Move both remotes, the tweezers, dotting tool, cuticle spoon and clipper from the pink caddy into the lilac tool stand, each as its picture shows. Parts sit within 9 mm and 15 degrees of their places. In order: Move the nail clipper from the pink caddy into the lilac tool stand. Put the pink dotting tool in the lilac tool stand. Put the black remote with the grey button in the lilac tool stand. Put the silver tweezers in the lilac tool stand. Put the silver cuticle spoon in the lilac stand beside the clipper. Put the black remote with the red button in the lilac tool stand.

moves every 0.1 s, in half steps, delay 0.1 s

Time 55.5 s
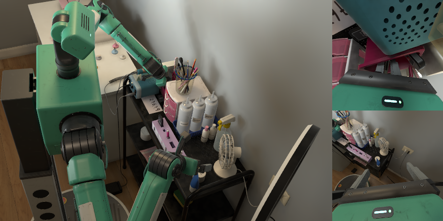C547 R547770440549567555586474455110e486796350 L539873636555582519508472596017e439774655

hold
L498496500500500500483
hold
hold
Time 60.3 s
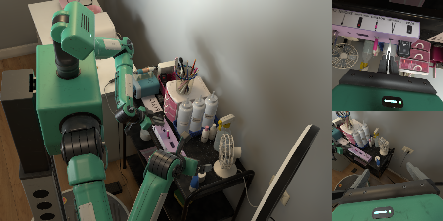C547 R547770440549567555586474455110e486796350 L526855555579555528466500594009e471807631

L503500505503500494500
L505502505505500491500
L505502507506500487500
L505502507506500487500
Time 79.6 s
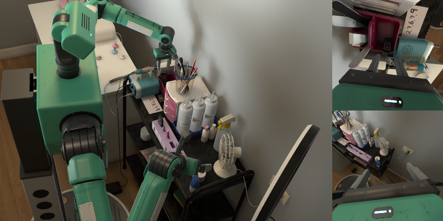C547 R547770440549567555586474455110e486796351 L525849647498600503406499465044e437767657

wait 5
L498498498
hold
hold
hold
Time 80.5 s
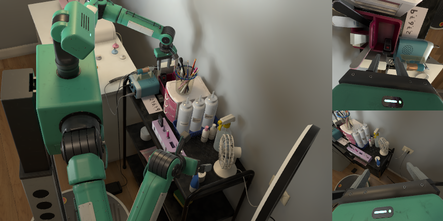C547 R547770440549567555586474455110e486796351 L525849647498600503406499465044e437767657

L500510498
L500524498502500500500
L500534500
L500538500
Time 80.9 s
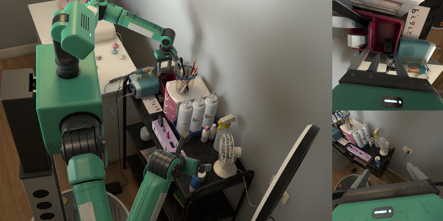C547 R547770440549567555586474455110e486796351 L526854647498600504406499465044e439769656

L500538500
L500532500
L498522502
L498514500
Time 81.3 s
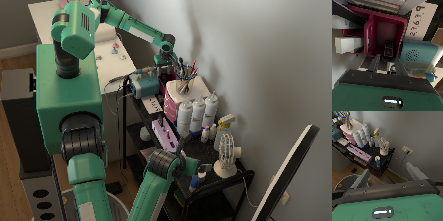C547 R547770440549567555586474455110e486796351 L526861647498600504406499465044e441771655

L498506500
hold
hold
L498498498500500500485
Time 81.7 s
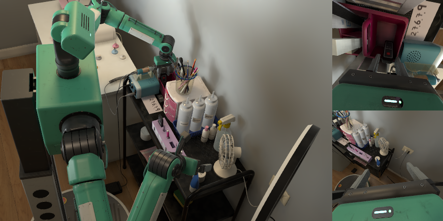C547 R547770440549567555586474455110e486796351 L526862648498600504406499465044e441772655

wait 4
L498498500500500500494
hold
hold
L498486500
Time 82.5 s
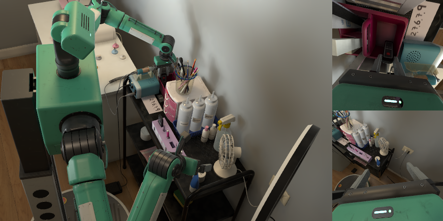C547 R547770440549567555586474455110e486796351 L526862647498600504406499465033e441772655

L498472500
L498460498
L498452498
L498440498
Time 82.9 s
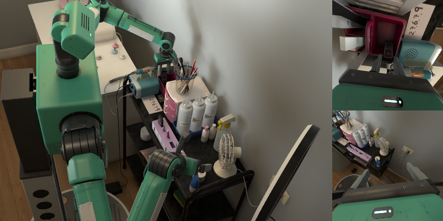C547 R547770440549567555586474455110e486796351 L526853647498600504406499465033e439769656

L497426493e487470506
L492418487502502498500
L487416476505506495500
L475438448512516488500
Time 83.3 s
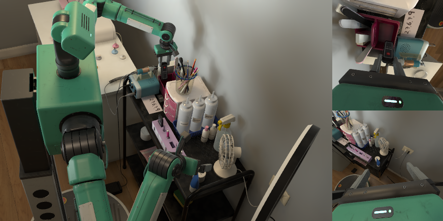C547 R547770440549567555586474455110e486796350 L525838645500600506406502467033e434763657

L463462422519526479500
L457478403522532473500
L459482393522536473500
L467484390520538477500
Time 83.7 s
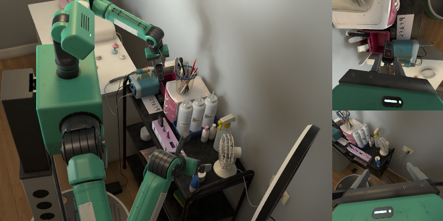C547 R547770440549567555586474455110e486796350 L516832622524595521403526495033e425760658

L478486386517540480500
L494486384512540484500
L507486380508540489500e567530495
L519486380505542495500e590532491
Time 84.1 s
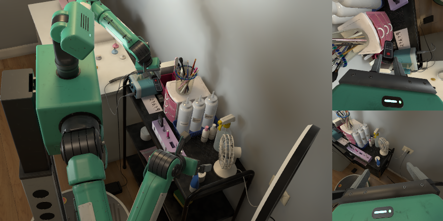C547 R547770440549567555585474455110e486796350 L516829596540590519410535527033e432765657

L528486377502542498500
L530486375502542500500
L530486375502542500500
L530486375502542500500e624530455
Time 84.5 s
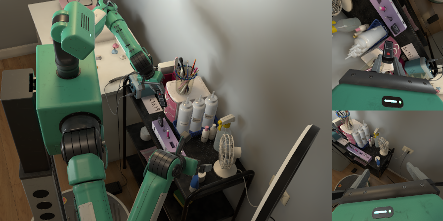C547 R547770440549567555586474455110e486796350 L523826569544589507423534554033e456774652

L532488377502542500500e623520447
L530496387506540503500
L526508401508538503500
L526524419513532506500
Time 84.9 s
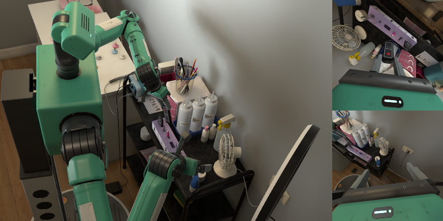C547 R547770440549567555586474455110e486796350 L530827546543590498442529576033e482778639

L525540439519528507500
L524556457525524510500e568516437
L522564473527520510500e557512441
L518558484525514508500e546510450
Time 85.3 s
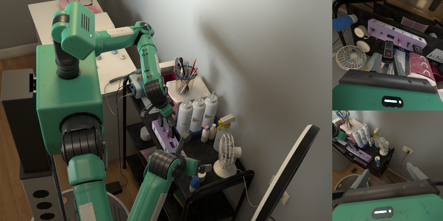C547 R547770440549567555586474455110e486796350 L535838538537593507454512588033e497782625

L514546490519512507500
L507530493514508504500
L503518496508504503500
hold
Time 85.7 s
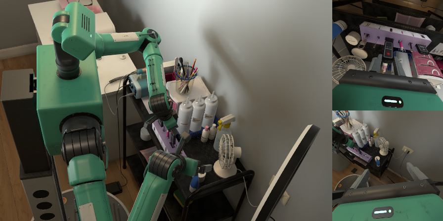C547 R547770440549567555586474455110e486796350 L537846535534593516459500591033e502784618

L498500502
hold
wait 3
L497498504
hold
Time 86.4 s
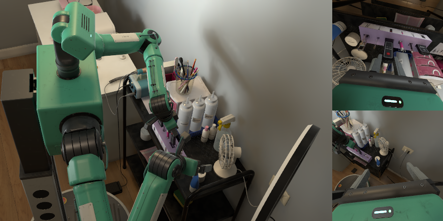C547 R547770440549567555586474455110e486796350 L537846536534593515459500591033e502784618

hold
hold
L498502502
L498506502
L498508502
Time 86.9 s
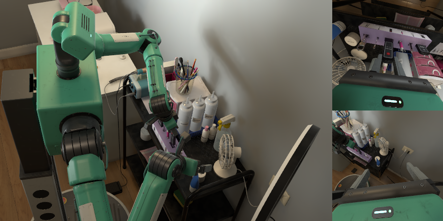C547 R547770440549567555586474455110e486796350 L537846536534593515459500591033e502785618

L496508501502502500500
L496508501
L498508502
L498510502
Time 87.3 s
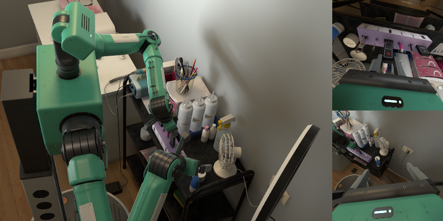C547 R547770440549567555586474455110e486796350 L537848536534593516460499592033e502786618

L498510502
L498510502
L500508502
L499508504
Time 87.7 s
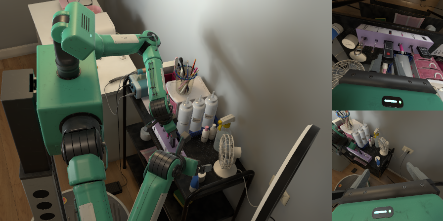C547 R547770440549567555586474455110e486796350 L537851536534593516460499592033e501787618

L497510504
L498510502
L498510502
L498510502
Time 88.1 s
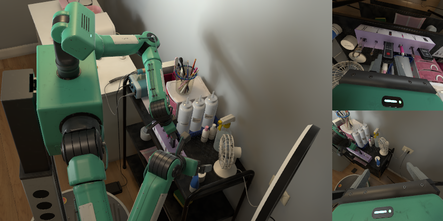C547 R547770440549567555586474455110e486796350 L538853536534593516460499592033e501788618

L497510504
L497508504e502498498
L497508504
L500508502
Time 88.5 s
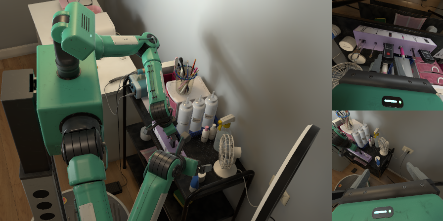C547 R547770440549567555586474455110e486796350 L538855536534593515460500592033e501789618

L498510502
L498506502
hold
hold
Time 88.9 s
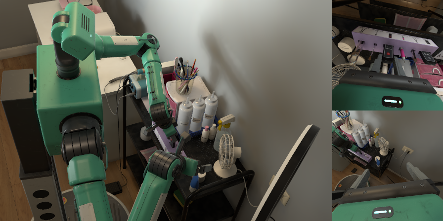C547 R547770440549567555586474455110e486796350 L538857536534593516460499592033e501790617

L498500502500500500511
hold
hold
L498498502
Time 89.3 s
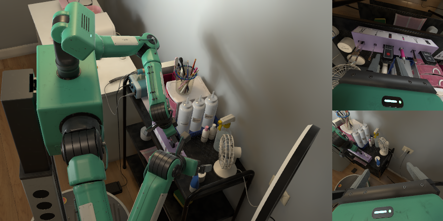C547 R547770440549567555586474455110e486796350 L538858536534593516460499592044e501790617

L498496502
L494486499
L488476498
L482464495
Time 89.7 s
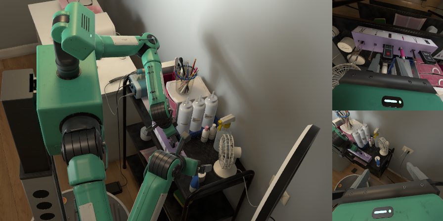C547 R547770440549567555586474455110e486796350 L537856536534593516460499592044e501789618

L477454495496500497540
L462450499490504497540e488480525
L445450504482508495540e470480542
L439450505479508493540e458484553
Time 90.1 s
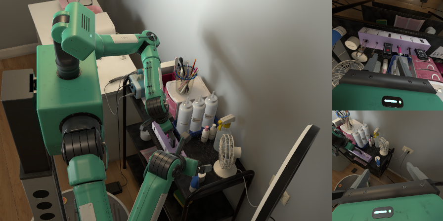C547 R547770440549567555586474455110e486796351 L531846535536593510462504592081e498785623

L439452505479508493500
L447458505481508493500
L455466504484508496500
L469476502490504497500
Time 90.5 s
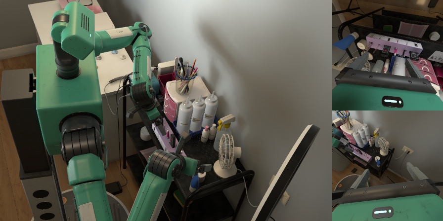C547 R547770440549567555586474455110e486796351 L519836536541591494468520593110e488783633

L482486501494502497500
L492494501
hold
hold
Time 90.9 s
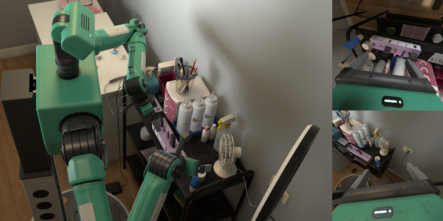C547 R547770440549567555586474455110e486796350 L516834536542590490470524592110e486783634

hold
hold
hold
hold
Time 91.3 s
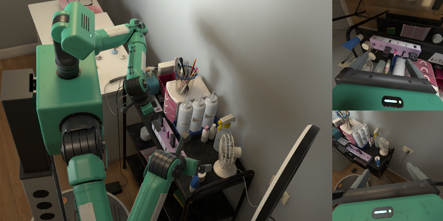C547 R547770440549567555586474455110e486796350 L516834536542590490470524592110e486783634

hold
hold
hold
hold
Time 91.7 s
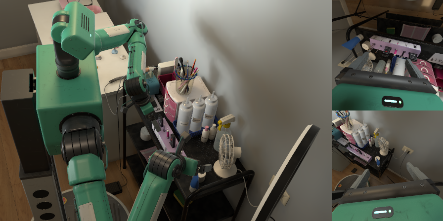C547 R547770440549567555586474455110e486796350 L516834536542590490470524592110e486783634

done
